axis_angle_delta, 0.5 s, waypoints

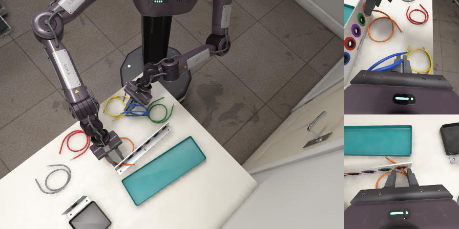R 697 -287 59, 52 30 -80, 51 -86 0, 30. L 487 -220 61, 44 -55 -71, -78 -62 0, 5. Camera 894 -195 1136, -31 14 -94, 17 98 9

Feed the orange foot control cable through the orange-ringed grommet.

right position: -0.1 0.1 2.5; rotation: -0.51 0.73 0.46 4.4; gripper: 3.4
left position: 0.0 0.0 0.0; gripper: 0.0
